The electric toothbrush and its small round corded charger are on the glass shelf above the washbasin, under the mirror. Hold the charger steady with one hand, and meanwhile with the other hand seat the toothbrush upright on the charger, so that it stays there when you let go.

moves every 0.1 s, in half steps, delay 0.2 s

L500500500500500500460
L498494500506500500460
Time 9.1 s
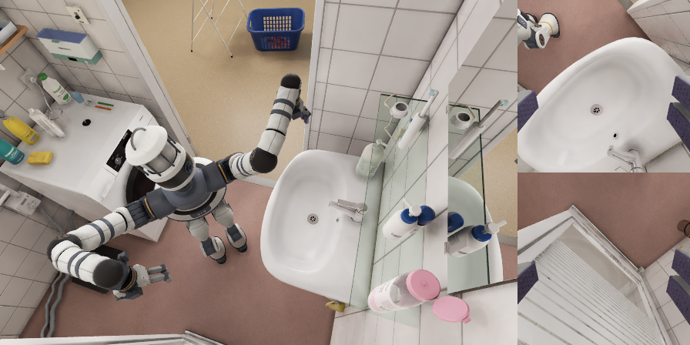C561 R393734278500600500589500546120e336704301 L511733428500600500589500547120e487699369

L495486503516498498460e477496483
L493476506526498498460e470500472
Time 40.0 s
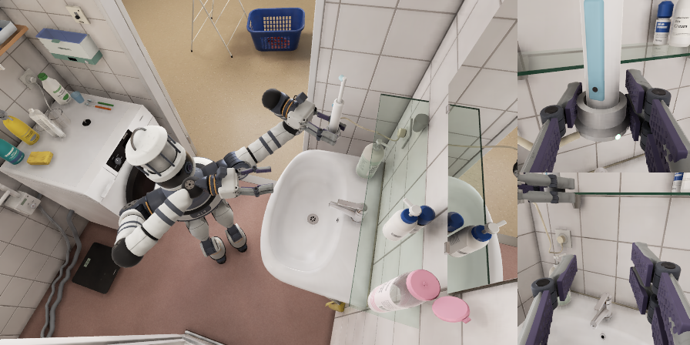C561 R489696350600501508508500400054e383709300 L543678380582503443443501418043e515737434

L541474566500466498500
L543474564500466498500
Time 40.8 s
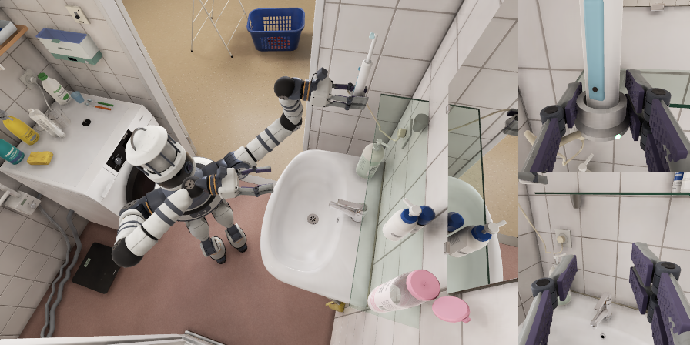C561 R489696350600501508508500400054e383709300 L564668404598504483483500401043e513731433

L573502494501484498500
L572502482500488498500
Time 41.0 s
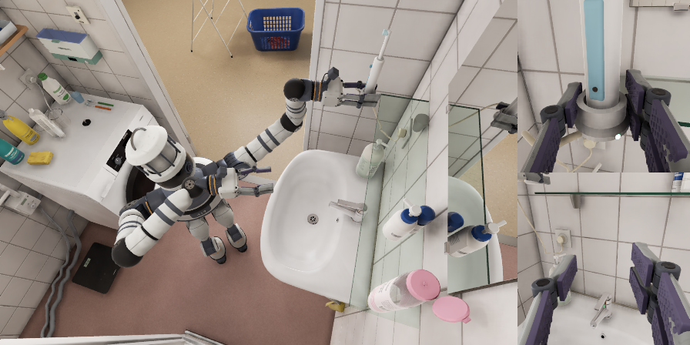C561 R489696350600501508508500400054e383709300 L573668405599504491491500400043e513730432

L564504468
L553510458501498498500
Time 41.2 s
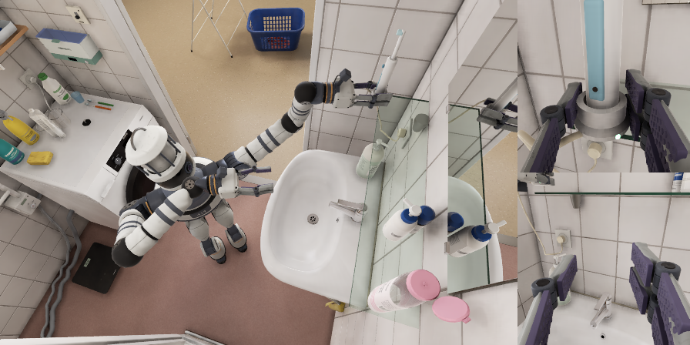C561 R489696350600501508508500400054e383709300 L581669405600504497497500400043e514729430

L534510456
L517510461
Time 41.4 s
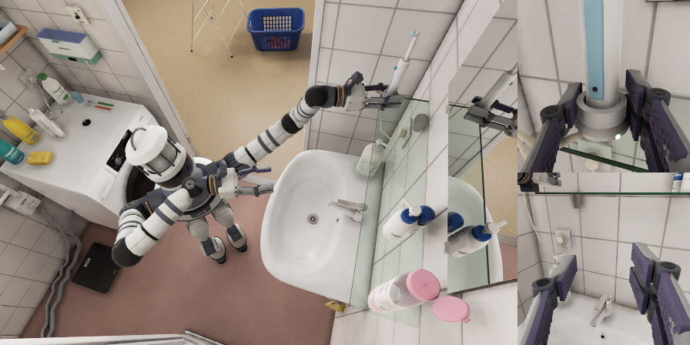C561 R489696350600501508508500400054e383709300 L588669401600504500500500400043e514727428

L505506470
L499504480
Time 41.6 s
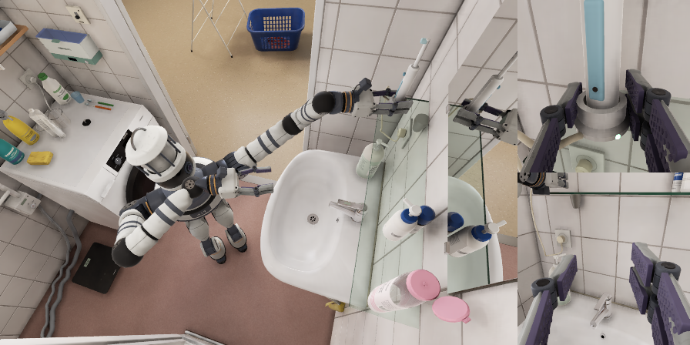C561 R489696350600501508508500400054e383709300 L592670397600503500500501400043e515726426

hold
hold
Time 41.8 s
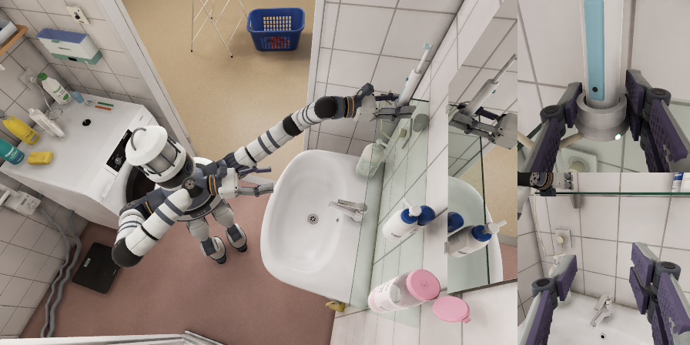C561 R489696350600501508508500400054e383709300 L593671394600503500500501400043e515726425

hold
L500500500
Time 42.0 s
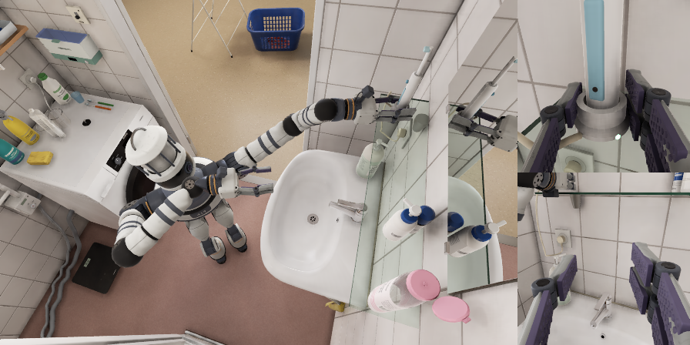C561 R489696350600501508508500400054e383709300 L593672392600503500500501400043e515726424

L500504502498498500500
L500508502
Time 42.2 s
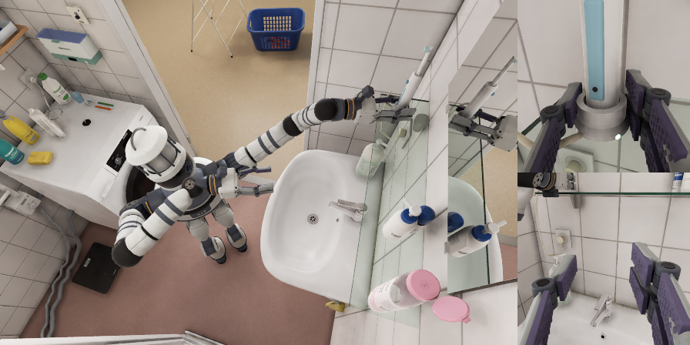C561 R489696350600501508508500400054e383709300 L593672392600503500500501400043e515726424

L500508502
L500506502
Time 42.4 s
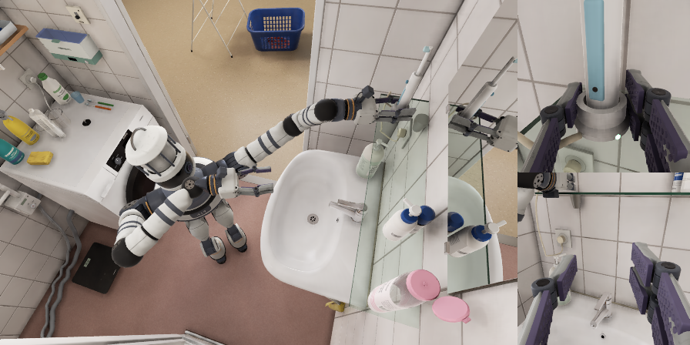C561 R489696350600501508508500400054e383709300 L593672393600503501501500400043e515726424

L500504500
L500502500
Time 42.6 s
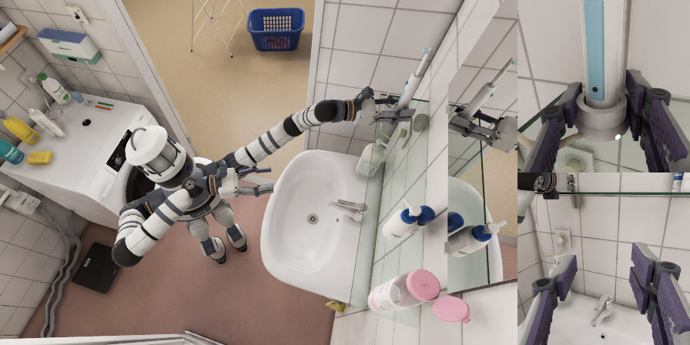C561 R489696350600501508508500400054e383709300 L593673393600503501501500400043e515727425

L500500500
hold
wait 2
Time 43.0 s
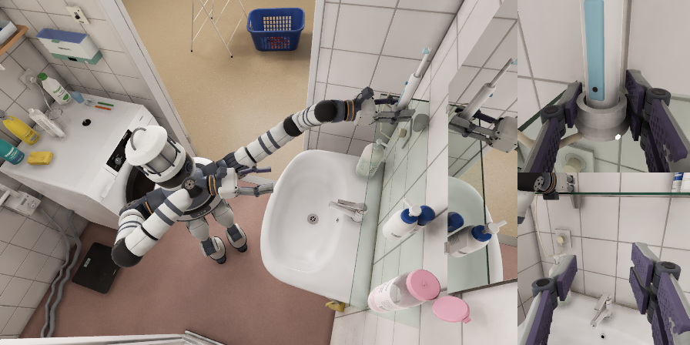C561 R489696350600501508508500400054e383709300 L593673393600503501501500400043e515727425

hold
hold
L500500500500500500535
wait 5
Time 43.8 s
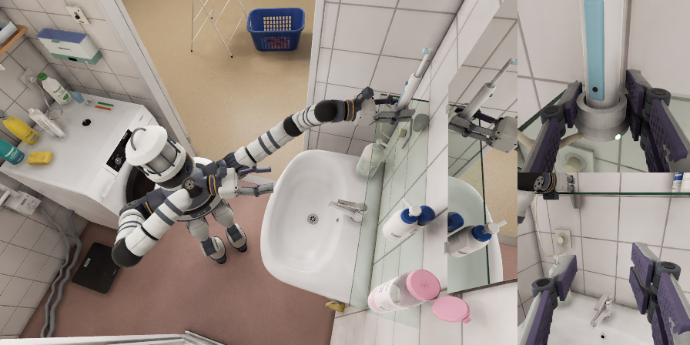C561 R489696350600501508508500400054e383709300 L593673393600504501501500400043e515727425

hold
hold
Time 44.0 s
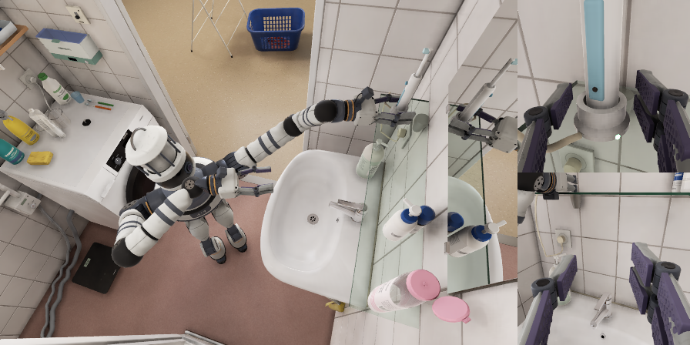C561 R489696350600501508508500400054e383709300 L593673393600503501501500400075e515727425

hold
L485498500
L463496501
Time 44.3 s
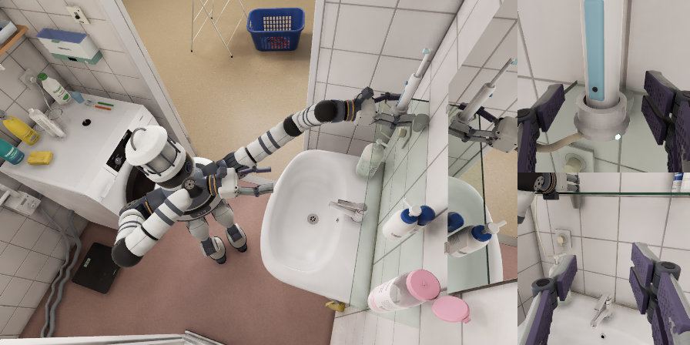C561 R489696350600501508508500400054e383709300 L593673393600503501501500400078e515727425

L440494500
L428492499
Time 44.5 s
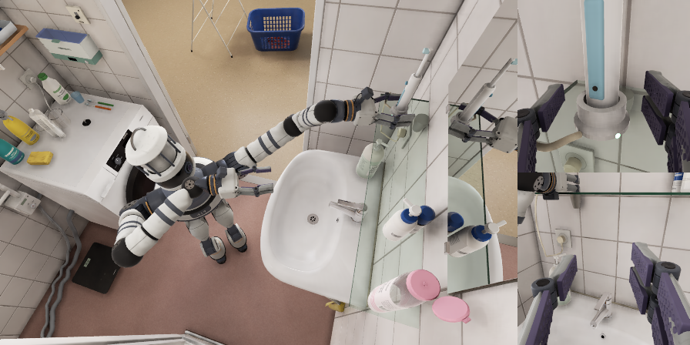C561 R489696350600501508508500400054e383709300 L591673393600503501501500400078e515728425

L421490499
L421488499
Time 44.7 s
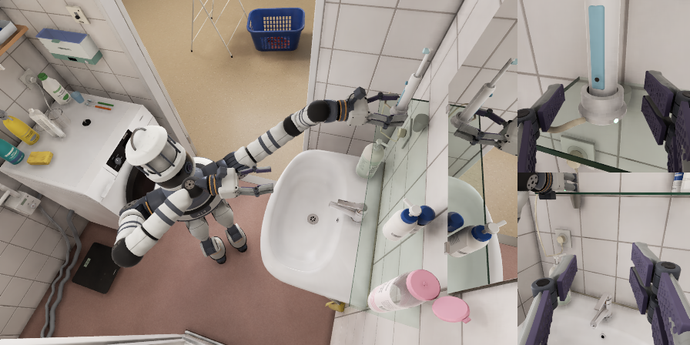C561 R489696350600501508508500400054e383709300 L586673393600503500500500400078e515728426

L430488501
L444490499
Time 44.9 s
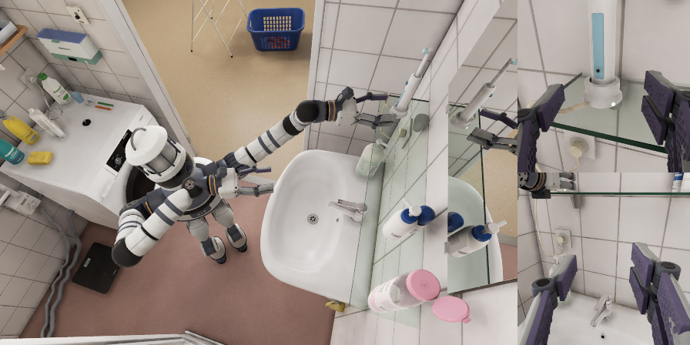C561 R489696350600501508508500400054e383709300 L577672393600503500500500400078e515728427

L461494499
L475496500
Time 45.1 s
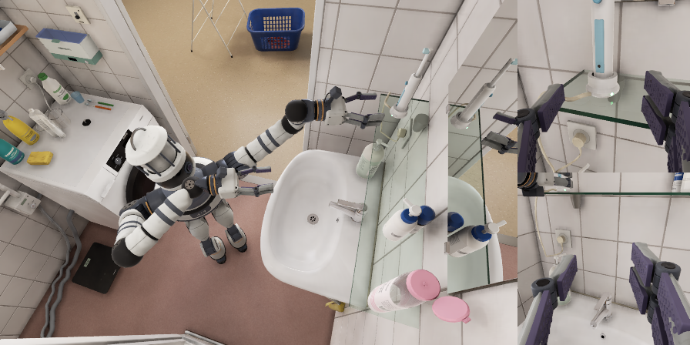C561 R489696350600501508508500400054e383709300 L569670393600502500500500400078e514727428

L485498500
hold
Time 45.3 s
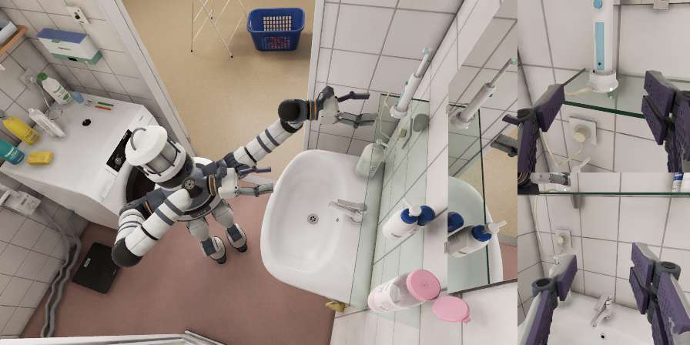C561 R489696350600501508508500400054e383709300 L564670393600503501501500400078e513725428

hold
hold
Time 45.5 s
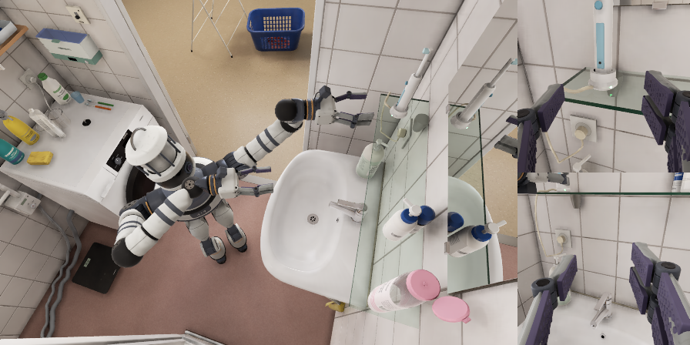C561 R489696350600501508508500400054e383709300 L563669393600503501501500400078e513725428

hold
hold
